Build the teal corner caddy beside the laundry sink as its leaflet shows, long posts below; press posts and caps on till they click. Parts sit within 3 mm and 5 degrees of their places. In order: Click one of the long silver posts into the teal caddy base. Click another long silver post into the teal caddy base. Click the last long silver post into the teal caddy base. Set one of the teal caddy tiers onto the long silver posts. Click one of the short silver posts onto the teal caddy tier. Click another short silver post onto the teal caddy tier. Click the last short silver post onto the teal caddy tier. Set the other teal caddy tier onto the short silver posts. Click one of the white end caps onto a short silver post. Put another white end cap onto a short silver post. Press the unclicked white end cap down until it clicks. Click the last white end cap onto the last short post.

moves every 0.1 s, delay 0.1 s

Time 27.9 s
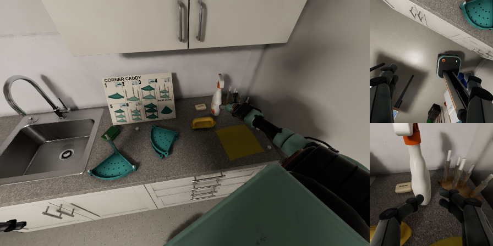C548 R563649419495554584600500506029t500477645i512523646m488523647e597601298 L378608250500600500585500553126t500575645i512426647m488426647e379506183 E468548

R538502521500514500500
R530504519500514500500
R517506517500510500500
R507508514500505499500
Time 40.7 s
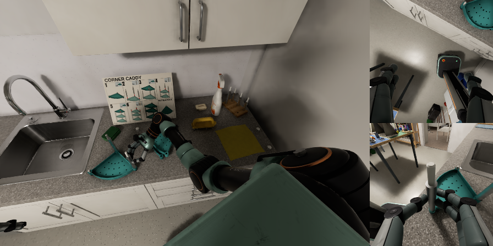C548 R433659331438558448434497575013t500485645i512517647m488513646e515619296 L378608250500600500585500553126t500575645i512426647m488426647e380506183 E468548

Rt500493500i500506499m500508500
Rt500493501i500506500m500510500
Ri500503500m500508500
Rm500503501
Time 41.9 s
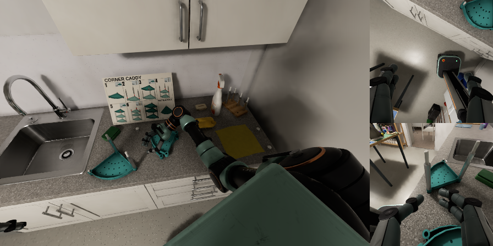C548 R453653345428558463452497588029t500476645i512522646m488523647e532623298 L378608250500600500585500553126t500575645i512426647m488426647e380506183 E468548

R545502526500519501500
R543499525499518501500
R540498524499517501500
R536498522500516501500
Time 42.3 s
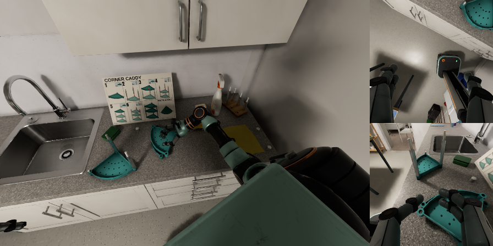C548 R472653357420557483478497598029t500476645i512522646m488523647e554624297 L378608250500600500585500553126t500575645i512426647m488426647e379506183 E468548

R531498519500513501500
R523498514500510501500
R514498509500506500500
R506499503
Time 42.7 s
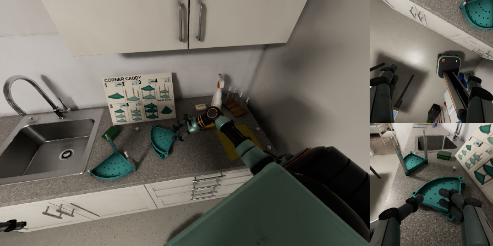C548 R483653366417556498496497600029t500476645i512522646m488523647e568621296 L378608250500600500585500553126t500575645i512426647m488426647e379506183 E468548

hold
hold
hold
R501499499
B501499499
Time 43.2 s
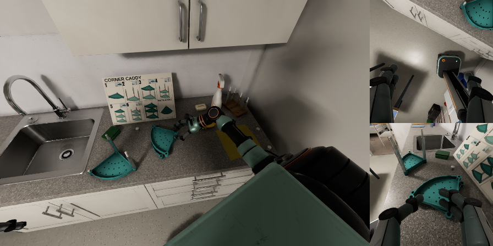C548 R484653366418557499497497600029t500476645i512522646m488523647e570620297 L378608250500600500585500553126t500575645i512426647m488426647e380506183 E468548

B509494497
B522487492
B534479488
B539476486
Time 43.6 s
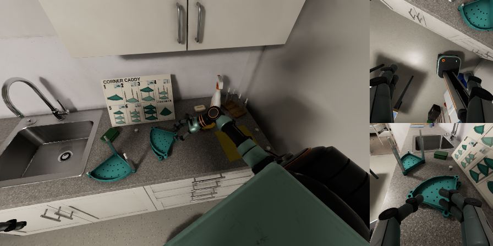C548 R484652368418557499497496600029t500476645i512522646m488523647e570620300 L378608251500600501585499553126t500575645i512426647m488426647e379506187 E468548

B536478487
B528483490
B513492495
hold
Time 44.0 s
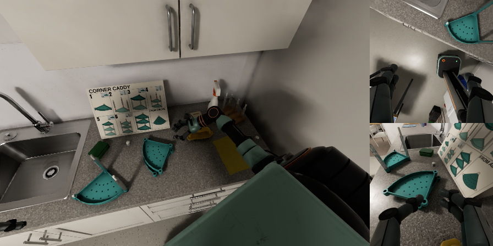C549 R484654364417556498496498600029t500476645i512522646m488523647e571619292 L378608248500600498585501553126t500575645i512426647m488426647e379506178 E468548

hold
hold
hold
hold
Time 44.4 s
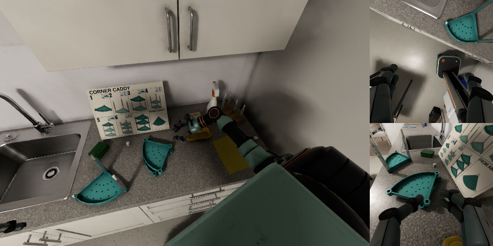C548 R484652367418557499496496600029t500476645i512522646m488523647e571620299 L378608251500600501585499553126t500575645i512426647m488426647e379507185 E468548

hold
hold
hold
hold
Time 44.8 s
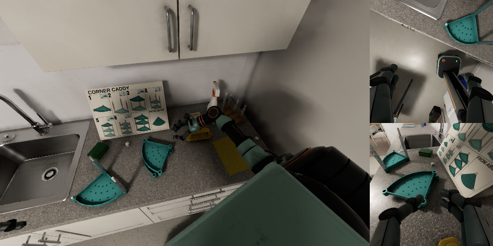C548 R484653366417556498496498600029t500476645i512522646m488523647e570620295 L378608249500600499585500553126t500575645i512426647m488426647e379506181 E468548

R508494501500504500500
R517492510498509500500
R528487515496512501500
R537484517495514502500
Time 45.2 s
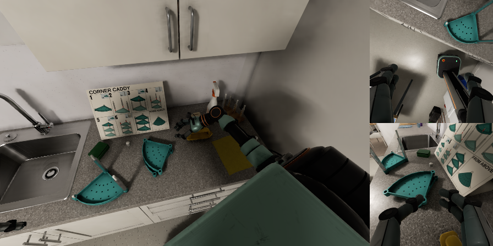C548 R488651369418557504503498600029t500476645i512522646m488523647e575618297 L378608250500600500585500553126t500575645i512426647m488426647e380506184 E468548

R544484517495514501500
R547489515496513501500
R548497515497512501500
R549504516497511500500
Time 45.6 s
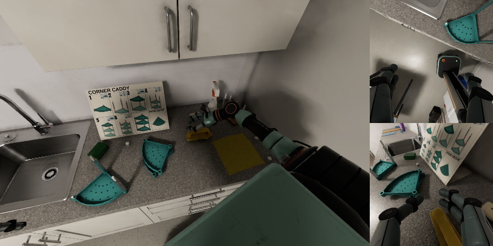C548 R508645377419556518526506596029t500476645i512522646m488523647e596602298 L378608250500600500585500553126t500575645i512426647m488426647e379506183 E468548

R549508517498510500500 L499500499
R547512517499509500500
R547514517499509500500
R548514517499510500500
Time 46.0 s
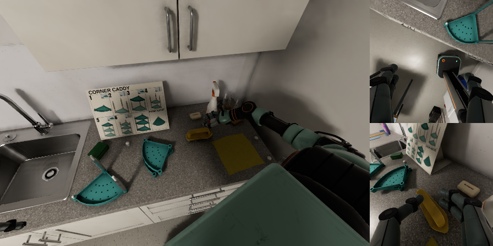C548 R527649384422557527538509592029t500476645i512522646m488523647e603594298 L378608250500600500585500553126t500575645i512426647m488426647e379506183 E468548

R547513517500511499500
R546514518500512499500
R544512521501513499500
R542509523502514498500
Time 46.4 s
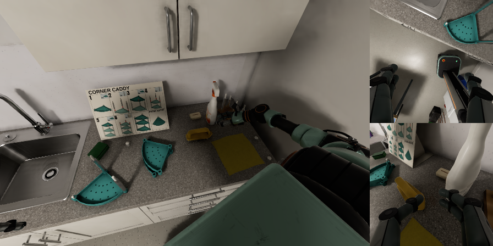C548 R548655393428558538553510584029t500476645i512522646m488523647e604591298 L378608250500600500585500553126t500575645i512426647m488426647e379506183 E468548

R536503524502516498500
R529497525503518498500
R521492524503519498500
R514489522503519498500
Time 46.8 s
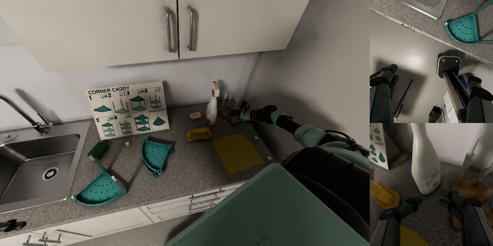C548 R564657404440558556571506570029t500476645i512522646m488523647e604591299 L378608250500600500585500553126t500575645i512426647m488426647e379506183 E468548

R507487520503517498500
R503487519503515498500
R499489516503513499500
R497492514502512500500
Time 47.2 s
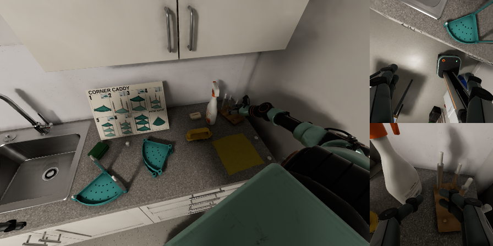C548 R569653415458557571587502550029t500476645i512522646m488523647e604590300 L378608250500600500585500553126t500575645i512426647m488426647e379506183 E468548

R497494514502512500500
R497499514502509499500
R496505514501506499500
R496506510500503500500
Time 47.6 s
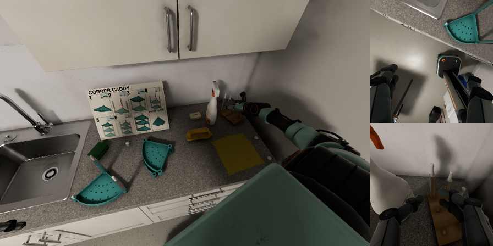C548 R567651422472554579594499534029t500476645i512522646m488523647e597598302 L378608250500600500585500553126t500575645i512426647m488426647e379506183 E468548

hold
hold
hold
R500498499
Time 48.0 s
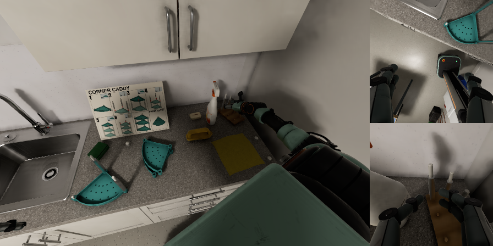C548 R567653424473555579595500533029t500476645i512522646m488523647e596599302 L378608250500600500585500553126t500575645i512426647m488426647e379506183 E468548

hold
R499501503
R498504507
R496508511
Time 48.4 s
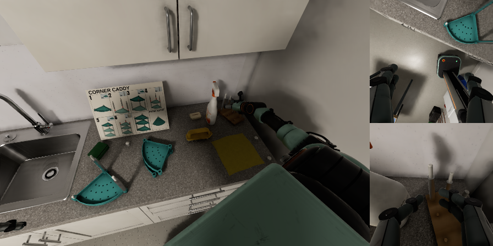C548 R566653426473555579594500533029t500476645i512522646m488523647e593601304 L378608250500600500585500553126t500575645i512426647m488426647e379506183 E468548

R495509515
R495510516
R495510515
R496508512
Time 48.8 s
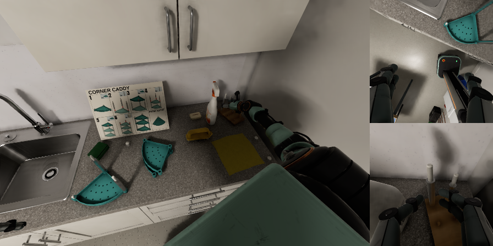C548 R564657432472555579594500533029t500476645i512522646m488523647e584604308 L378608250500600500585500553126t500575645i512426647m488426647e379506183 E468548

R496506509
R498503504
R499500501
hold
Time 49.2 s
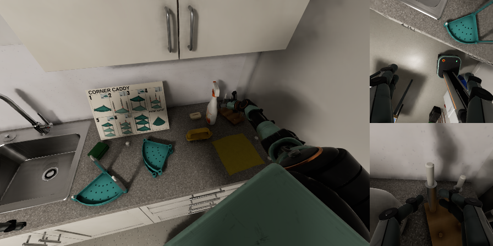C548 R563661436473555579594500533029t500476645i512522646m488523647e577604314 L378608250500600500585500553126t500575645i512426647m488426647e379506183 E468548

hold
hold
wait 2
R500498498
hold
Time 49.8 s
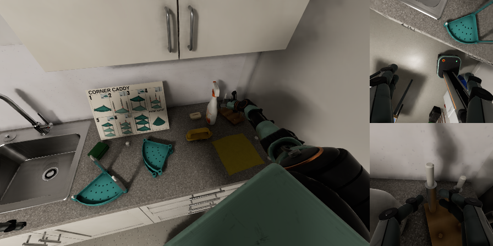C548 R563661436473555579595500533029t500476645i512522646m488523647e576604314 L378608250500600500585500553126t500575645i512426647m488426647e379506183 E468548

hold
Rt500501500m500498499
Rt500504500i500496500m500494499
Rm500494500
Rt500504500
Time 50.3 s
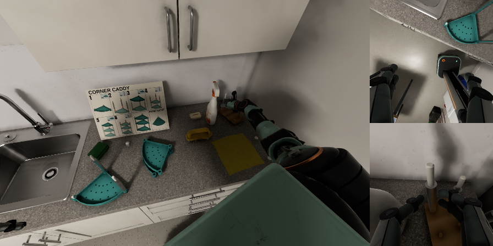C548 R563660436473555579595500533025t500478645i512521646m488520646e577604314 L378608250500600500585500553126t500575645i512426647m488426647e379506183 E468548

Rt500504500i500496500m500496500
Rt500504500i500496500m500495500
Rt500504500m500495500
Rt500504500i500496500m500495500
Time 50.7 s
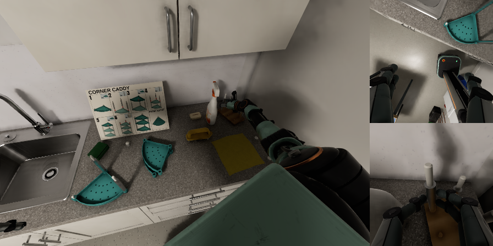C548 R563660436473555579595500533016t500483645i512517646m488515647e577604314 L378608250500600500585500553126t500575645i512426647m488426647e379506183 E468548

Rt500499500i500496500m500500499
Rt500499500i500499500m500500499
Rt500508497i500495498m500493497
Rt500520491i500489495m500485494
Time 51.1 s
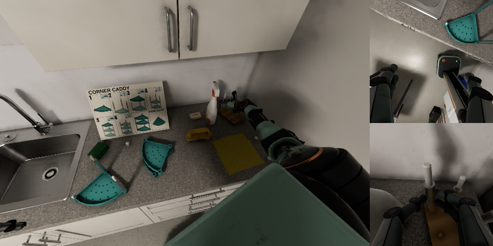C548 R563660436473555579595500533015t500482646i512515647m488514646e577604314 L378608250500600500585500553126t500575645i512426647m488426647e379506183 E468548

Rt500529485i500481491m500478490
Ri500480491
Rt500525486m500479490
hold
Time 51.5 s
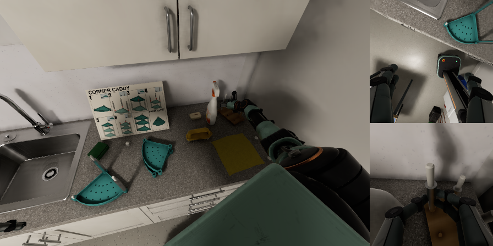C548 R563660436473555579595500533009t500486644i512514646m488512646e577604314 L378608250500600500585500553126t500575645i512426647m488426647e379506183 E468548

hold
R499486499t500524487
R500475497499500500500
R504477488495496498500
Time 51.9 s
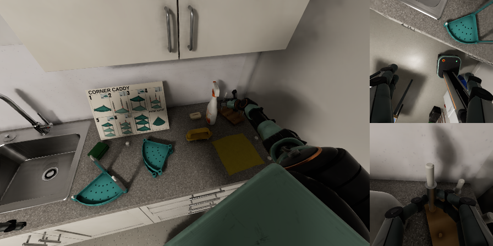C548 R563657436473555579595500533009t500487644i512514646m488512646e578604313 L378608250500600500585500553126t500575645i512426647m488426647e379506183 E468548

R508487478490493495500
R509495472486492494500
R508500469484493493500
R506502468484493493500
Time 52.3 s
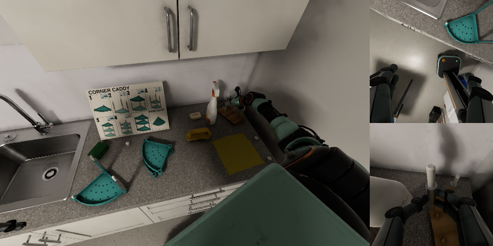C548 R565653426471569566591499541009t500487644i512514646m488512646e588599310 L378608250500600500585500553126t500575645i512426647m488426647e379506183 E468548

R504502467484493493500
R502500466484494493500
R499498465484494492500
R493494463483493492500
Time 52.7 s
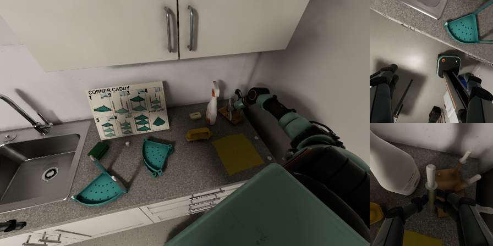C548 R567654411475586545587500550009t500487644i512514646m488512646e595594308 L378608250500600500585500553126t500575645i512426647m488426647e379506183 E468548

R487489462484493493500
R479483462486494493500
R471477463489494494500
R463473468493494497500
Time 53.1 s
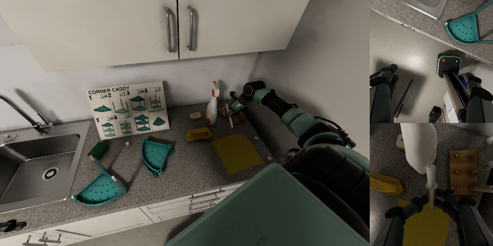C548 R560650395482596523582502558009t500487644i512514646m488512646e599590307 L378608250500600500585500553126t500575645i512426647m488426647e379506183 E468548

R459472475497495499500
R455474483501496502500
R453477489505496505500
R455484499510495508500i500479490m500479490
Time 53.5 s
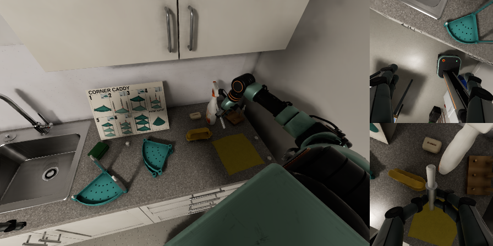C548 R539637386479595522577502564009t500487644i512514646m488512646e596592308 L378608250500600500585500553126t500575645i512426647m488426647e379506183 E468548

R460493507513495510500
R467501512514495511500
R473507516515496512500
R478512519515496512500
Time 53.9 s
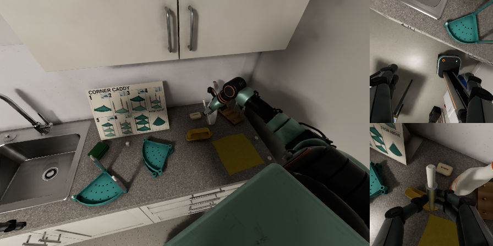C548 R525637390465587536572500569009t500487644i512514646m488511646e593598307 L378608250500600500585500553126t500575645i512426647m488426647e379506183 E468548

R481514519514495512500
R482516520514495512500
R483517520515495512500
R484517519514495511500
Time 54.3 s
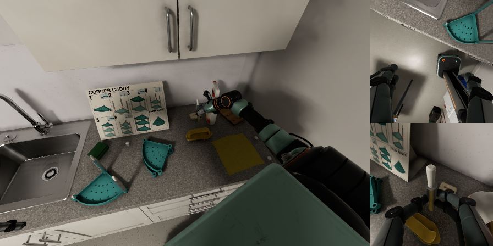C548 R515643400448570549567498574009t500487644i512514646m488511646e588606303 L378608250500600500585500553126t500575645i512426647m488426647e379506183 E468548

R486515516512496510500
R486512510509496508500
R488508505507496505500
R492503501
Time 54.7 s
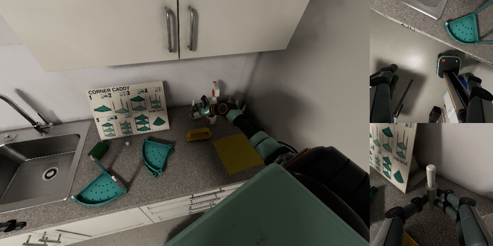C548 R508649406435553555562494578009t500487644i512514646m488511646e578614301 L378608250500600500585500553126t500575645i512426647m488426647e379506183 E468548

R498500499
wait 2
Rt500523488
hold
B498503501
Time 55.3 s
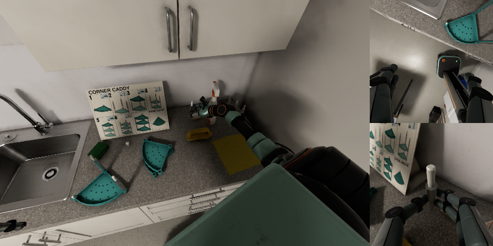C548 R507650406435552556562493578009t500486644i512514646m488511646e577614301 L378608250500600500585500553126t500575645i512426647m488426647e379506183 E468548

B491511506
B481523513
B472533519
B466541523
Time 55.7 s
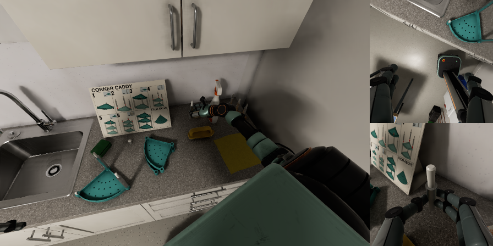C549 R506651405435552555562494579009t500486644i512514646m488511646e575614295 L377607248500600499585501553126t500575645i512426647m488426647e377507175 E468548

R498494492501500500500 B463544524
R499497497 B465542523
B470535520
B478526516
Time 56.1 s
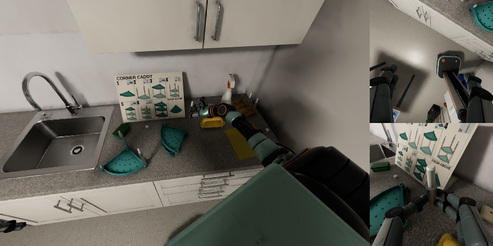C548 R507648407435551556562493578009t500486644i512514646m488511646e579615303 L378608250501600500585499553126t500575645i512426647m488426647e380507185 E468548

B488514509
hold
hold
hold
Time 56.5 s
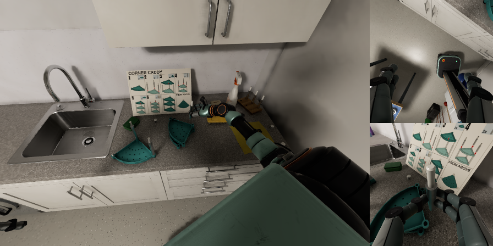C548 R507649408435552556562493578009t500486644i512514646m488511646e577615303 L378608251500600500585500553126t500575645i512426647m488426647e380505186 E468548

hold
hold
hold
hold
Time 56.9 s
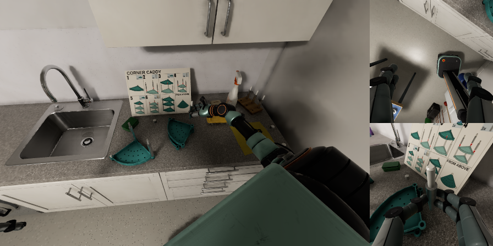C548 R507650406435552555562494579009t500486644i512514646m488511646e577614300 L378608250500600499585500553126t500575645i512426647m488426647e379506182 E468548

hold
hold
hold
R491498493500497500500
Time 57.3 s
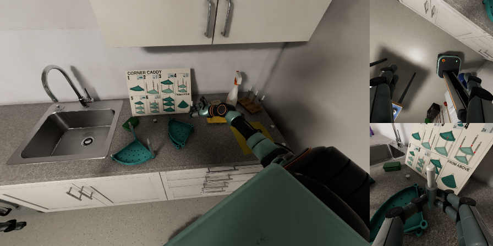C548 R507650406435552555562494578009t500486644i512514646m488511646e577614301 L378608250500600500585500553126t500575645i512426647m488426647e379506183 E468548

R480496486500493499500
R471495481500492498500
R464495478499491498500t500523489i500478489m500478490
R460495476499489498500
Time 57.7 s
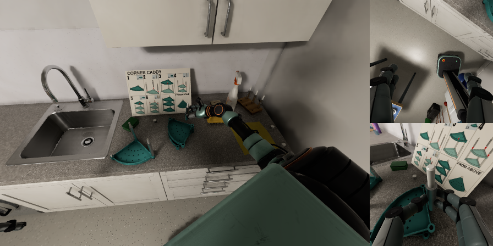C548 R499649402431553550555493583009t500486644i512514646m488511646e573616300 L378608250500600500585500553126t500575645i512426647m488426647e379506183 E468548

R458494474499489497500
R458493473499489497500
R459492474499489497500
R459492473498488497500
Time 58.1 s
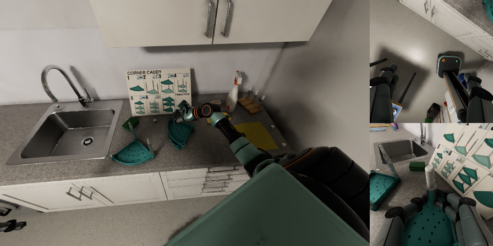C548 R481647390427556538541492591009t500486645i512513646m488511646e562621299 L378608250500600500585500553126t500575645i512426647m488426647e379506183 E468548

R460492473498488497500
R460491473498487497500
R461491472497486497500
R460492472497486498500
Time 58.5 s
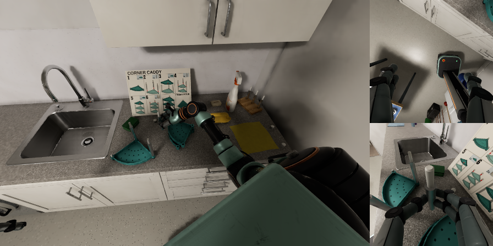C548 R462644379424561523523493597009t500486645i512513646m488511646e547624298 L378608250500600500585500553126t500575645i512426647m488426647e379506183 E468548

R460493472497486498500
R460494473497486499500
R458496475498487500500
R458499477498489500500
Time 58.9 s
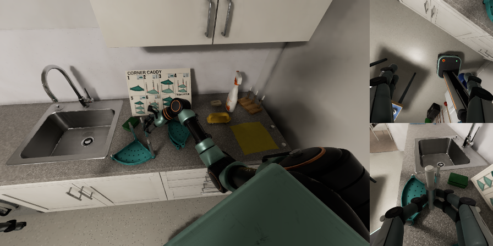C548 R444641366423564503502497600009t500486645i512513646m488511646e530623298 L378608250500600500585500553126t500575645i512426647m488426647e380506183 E468548

R457501478498491501500
R457503479499492502500
R457505480499493503500
R457507480499493503500
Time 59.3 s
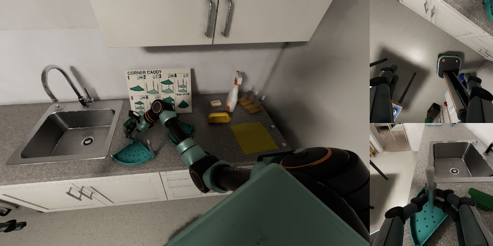C548 R424642356423562490487499599009t500486645i512513646m488511646e514618297 L378608250500600500585500553126t500575645i512426647m488426647e380506183 E468548

R458510482499493503500
R461513484500493503500
R469515488500494503500
R482517493499495502500
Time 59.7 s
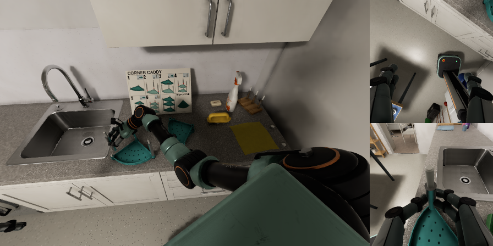C548 R405647348422559480476500597009t500486645i512513646m488511646e502610298 L378608250500600500585500553126t500575645i512426647m488426647e380506183 E468548

R494517497499497501500
R501510499500499500500
R503502499
hold
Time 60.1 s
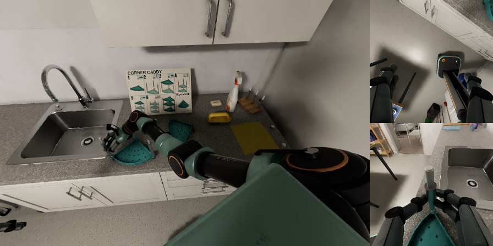C548 R400654346422558476471501596009t500486645i512513646m488511646e499604303 L378608250500600500585500553126t500575645i512426647m488426647e380506183 E468548

R502498499
hold
hold
hold
